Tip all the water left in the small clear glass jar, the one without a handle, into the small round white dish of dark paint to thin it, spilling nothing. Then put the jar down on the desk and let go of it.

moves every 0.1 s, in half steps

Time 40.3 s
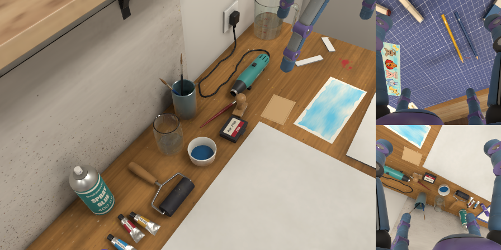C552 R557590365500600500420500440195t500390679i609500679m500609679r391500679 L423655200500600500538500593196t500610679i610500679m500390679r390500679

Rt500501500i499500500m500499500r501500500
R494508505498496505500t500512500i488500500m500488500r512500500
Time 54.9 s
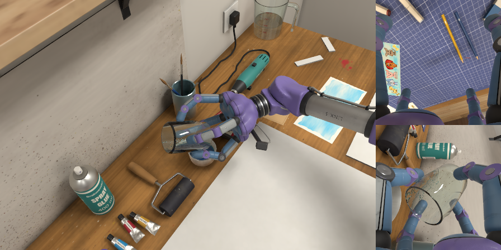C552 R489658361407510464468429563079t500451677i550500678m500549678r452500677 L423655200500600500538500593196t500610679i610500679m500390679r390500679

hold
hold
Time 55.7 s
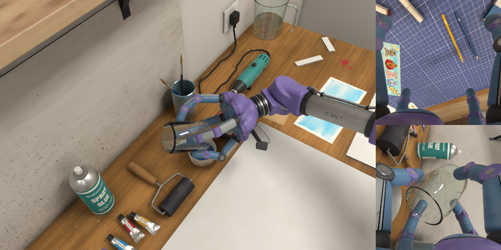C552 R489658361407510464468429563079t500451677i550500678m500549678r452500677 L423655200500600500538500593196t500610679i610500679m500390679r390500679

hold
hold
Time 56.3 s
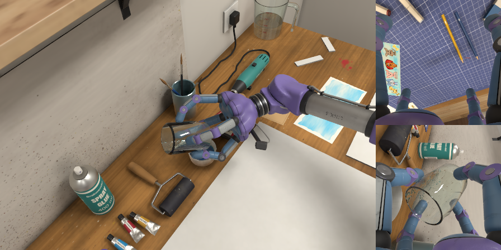C552 R488659361408515464465430562079t500451677i550500678m500549678r452500677 L423655200500600500538500593196t500610679i610500679m500390679r390500679

R482502491515498467500i469504487r524497492
R478504489520498460500
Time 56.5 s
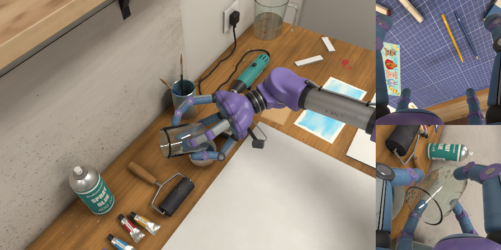C552 R486660360411528464455431557079t500451677i550500678m500549678r451500677 L423655200500600500538500593196t500610679i610500679m500390679r390500679

R477504490524498456500
R478506489525496457500
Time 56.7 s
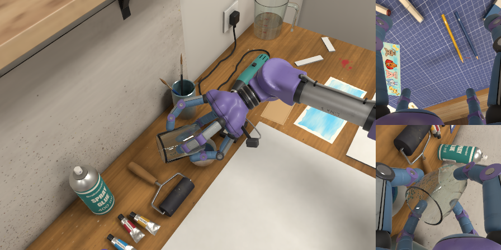C552 R484661359417545467444435551079t500451677i550500678m500549678r451500677 L423655200500600500538500593196t500610679i610500679m500390679r390500679

R481504490528494458500
R483506489529492460500
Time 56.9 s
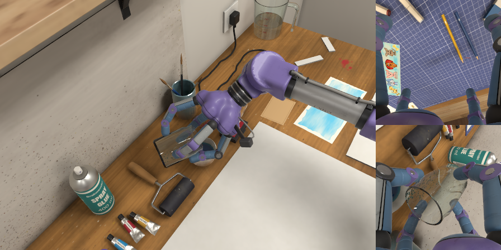C552 R483662358426560471433439543079t500451677i550500678m500549678r451500677 L423655200500600500538500593196t500610679i610500679m500390679r390500679

R485500490531490461500
R487500489532488463500
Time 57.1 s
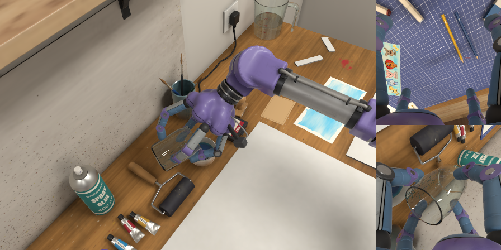C552 R482663357436573475424445534079t500451677i550500678m500549678r451500677 L423655200500600500538500593196t500610679i610500679m500390679r390500679

R492498489533486464500
R493498490533482469500
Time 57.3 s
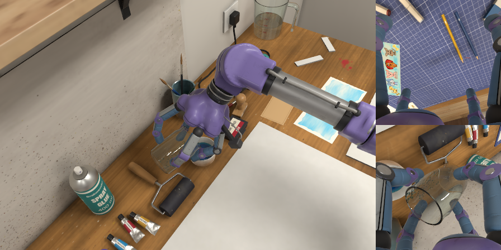C552 R481663356447583482416451523079t500451677i550500678m500549678r451500677 L423655200500600500538500593196t500610679i610500679m500390679r390500679

R490492498532474479500
R490488507530464489500
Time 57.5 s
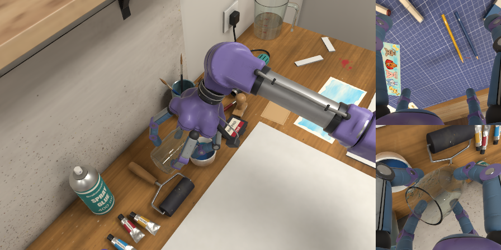C552 R480662357454588486411455509079t500451677i550500678m500549678r451500677 L423655200500600500538500593196t500610679i610500679m500390679r390500679

R491486514530460493500
R490488516529458496500
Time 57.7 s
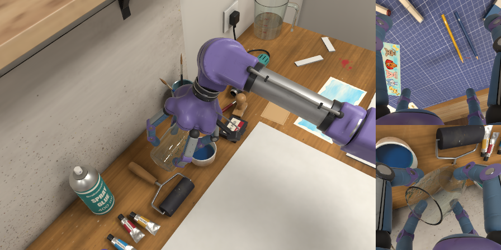C552 R480661358458590490410457490079t500451677i550500678m500549678r451500677 L423655200500600500538500593196t500610679i610500679m500390679r390500679

R490488516529458496500
R491490518528460497500
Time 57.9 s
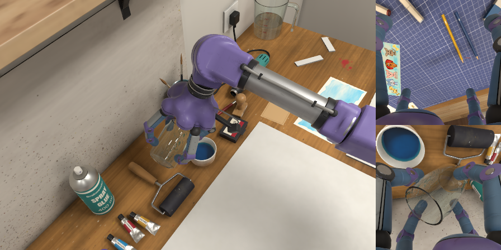C552 R479660360460591492413460472079t500451677i550500678m500549678r451500677 L423655200500600500538500593196t500610679i610500679m500390679r390500679

R493490517528460497500
R493492517530460498500
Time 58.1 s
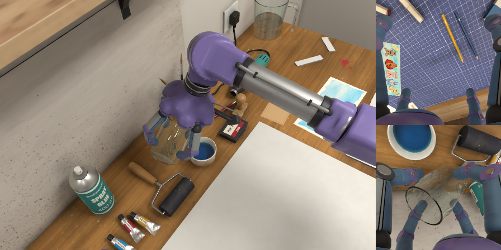C552 R478659362462592495417463459079t500451677i550500678m500549678r451500677 L423655200500600500538500593196t500610679i610500679m500390679r390500679

R495494516530460498500
R495494516528462497500
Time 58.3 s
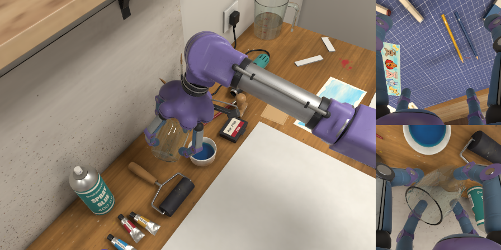C552 R478659364463593500424470443079t500451677i550500678m500549678r451500677 L423655200500600500538500593196t500610679i610500679m500390679r390500679

R493496517528462497500
R494498514530460498500
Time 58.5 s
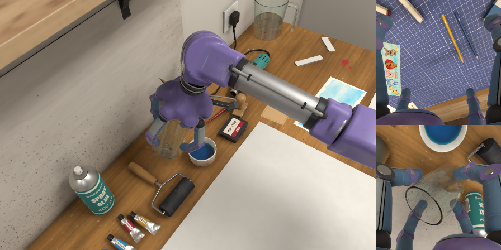C552 R477659366464593504432477430079t500451677i550500678m500549678r451500677 L423655200500600500538500593196t500610679i610500679m500390679r390500679

R496500514530460498500
R497500515528460497500
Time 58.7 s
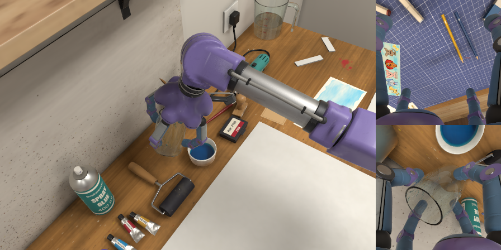C552 R476659368464593510447488416079t500451677i550500678m500549678r451500677 L423655200500600500538500593196t500610679i610500679m500390679r390500679

R497502515528460497500
R496504514530460498500
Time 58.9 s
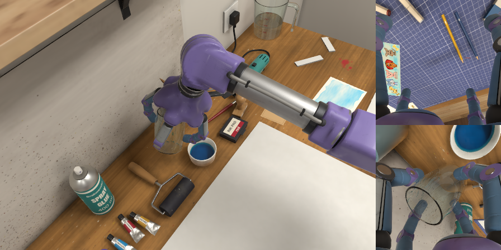C552 R476659370464592514460498408079t500451677i550500678m500549678r451500677 L423655200500600500538500593196t500610679i610500679m500390679r390500679

R497508511530460498500
R496510509528462497500
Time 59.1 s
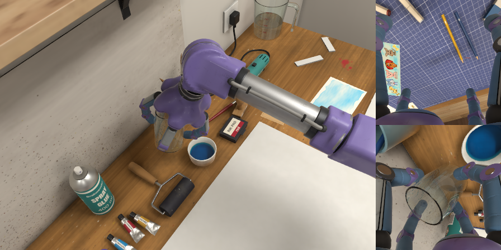C552 R475660371462591518474509404079t500451677i550500678m500549678r451500677 L423655200500600500538500593196t500610679i610500679m500390679r390500679

R496514509528462497500
R496516509530460498500
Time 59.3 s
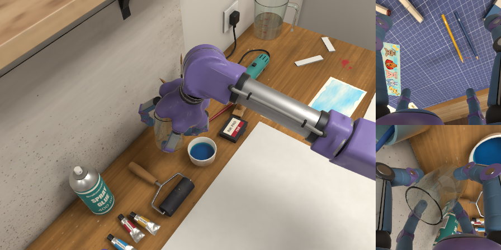C552 R475662372461589522488519402079t500451677i550500678m500549678r451500677 L423655200500600500538500593196t500610679i610500679m500390679r390500679

R496522509530460498500
R497532506528462497500
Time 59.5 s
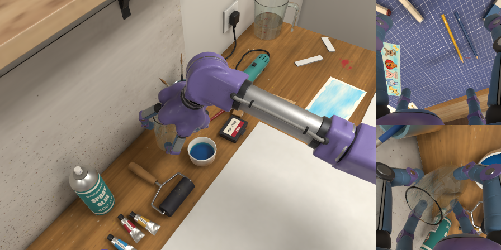C552 R474664373458587525503529404079t500451677i550500678m500549678r451500677 L423655200500600500538500593196t500610679i610500679m500390679r390500679

R495540507520472499500
R497544506512484501500
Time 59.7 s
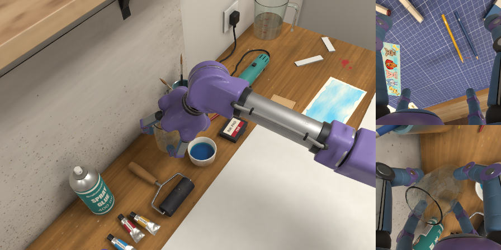C552 R474669374456586527512535407079t500451677i550500678m500549678r451500677 L423655200500600500538500593196t500610679i610500679m500390679r390500679

R497534504505492502500r523497493
R498520501503498501500
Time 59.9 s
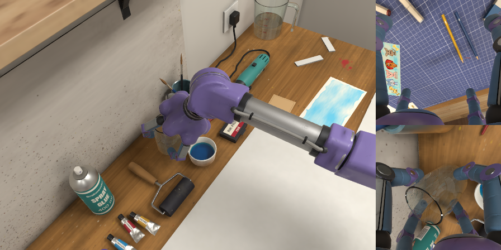C552 R473672374456585527514537408079t500451677i550500678m500549678r451500677 L423655200500600500538500593196t500610679i610500679m500390679r390500679

hold
R500502500
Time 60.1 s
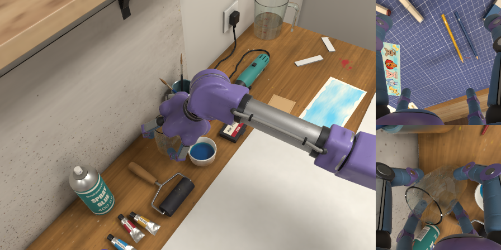C552 R473672374456585528514537408079t500451677i550500678m500549678r451500678 L423655200500600500538500593196t500610679i610500679m500390679r390500679

hold
hold
